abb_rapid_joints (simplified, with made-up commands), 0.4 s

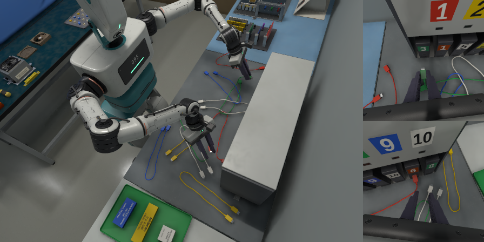R joints 111 26 -119 98 82 -70 98, 555 -158 96, 36 -16 -92, -41 -91 0, 30. L joints 89 63 -94 105 67 -68 53, 562 333 85, 45 4 -89, 10 -100 0, 16. Torso joints 321. Base. Camera 712 -481 968, -33 41 -85, 88 46 -13
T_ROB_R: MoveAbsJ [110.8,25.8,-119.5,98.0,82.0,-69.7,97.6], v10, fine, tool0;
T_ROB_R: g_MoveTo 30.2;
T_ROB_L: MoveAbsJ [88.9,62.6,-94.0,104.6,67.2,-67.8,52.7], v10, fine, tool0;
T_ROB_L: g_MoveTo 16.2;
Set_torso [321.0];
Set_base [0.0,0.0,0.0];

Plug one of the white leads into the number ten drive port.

T_ROB_R: MoveAbsJ [107.7,25.8,-119.6,92.4,85.3,-72.5,104.4], v100, fine, tool0;
T_ROB_L: MoveAbsJ [87.8,57.1,-96.7,93.3,69.6,-59.8,43.0], v150, fine, tool0;
T_ROB_L: g_MoveTo 0.0;
Set_torso [319.5];
Set_base [0.3,0.0,0.0];
